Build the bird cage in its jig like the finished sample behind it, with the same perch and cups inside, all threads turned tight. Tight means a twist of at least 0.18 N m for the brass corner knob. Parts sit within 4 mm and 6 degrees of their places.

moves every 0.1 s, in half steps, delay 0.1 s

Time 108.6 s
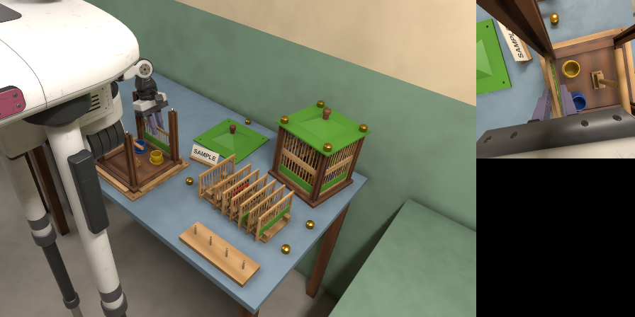C539 R443696524522596483437500422020e359631478

hold
hold
R500480500
R500458500
R498430499
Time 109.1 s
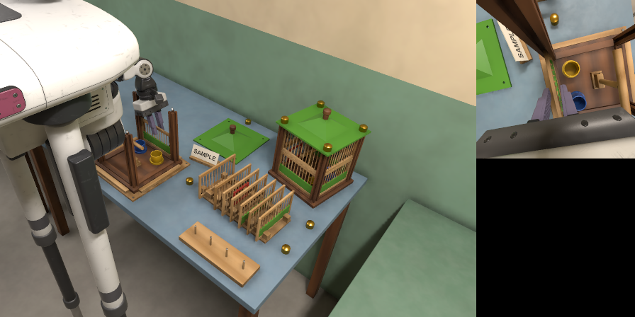C539 R443693524522596483437500422020e359629478

R500416500
R500412500
R500418500
R500432500
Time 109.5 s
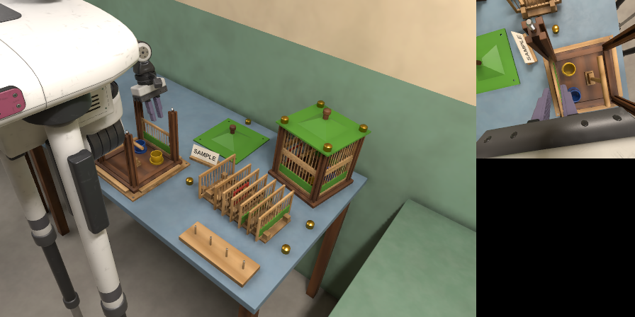C539 R442677524522596483437500422020e359620478

R500446500
R500470500
hold
hold
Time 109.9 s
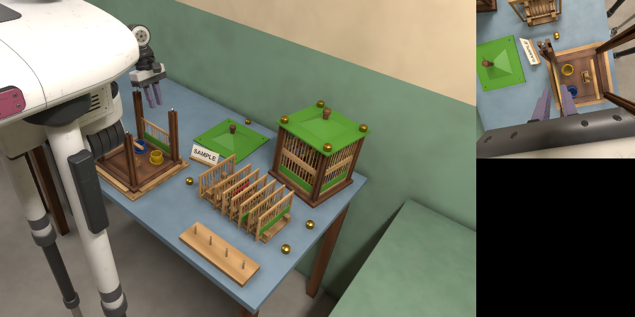C539 R442668524522596483437500422020e359617477

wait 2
B499500500
B492505500
B480513500
B466522500
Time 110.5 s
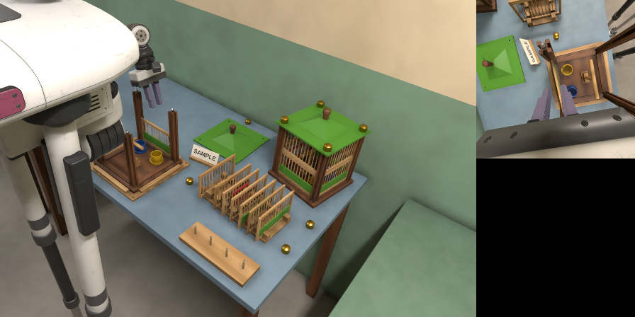C539 R441668524521596483437500422020e356617476

B455528500
B450531500
B451531500
B457527500
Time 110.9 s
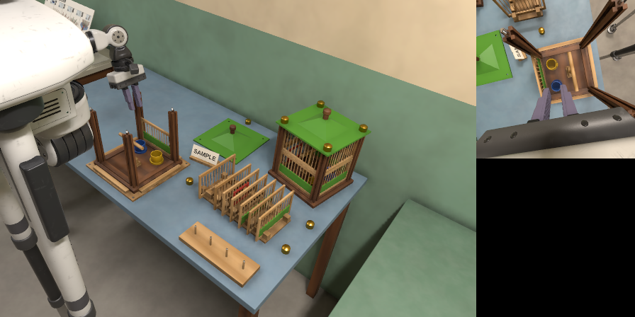C539 R421668517522596483437500422020e335617469

B469520500
B484510500
hold
hold
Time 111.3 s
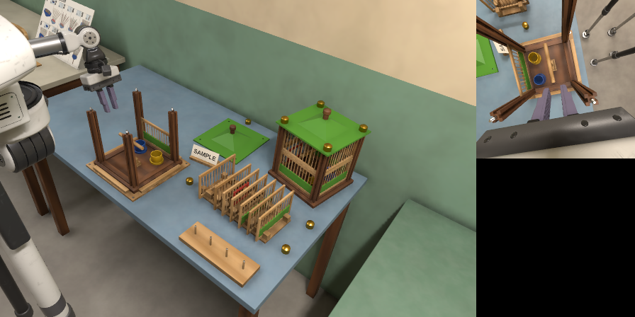C539 R408668512522596483437501422020e325617466

hold
hold
hold
hold
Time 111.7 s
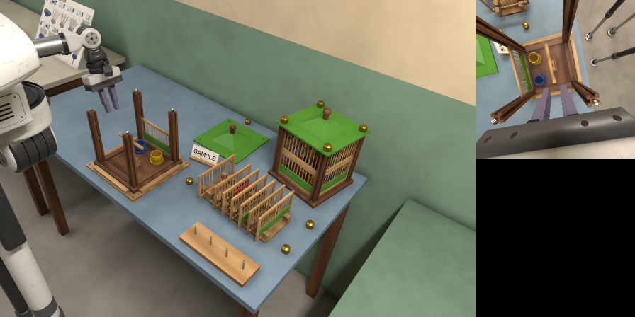C539 R409668513522596483437500422020e326617466

R526504488500498500504
R552506475500496500500
R583512460500488500500
R598514455500478500500
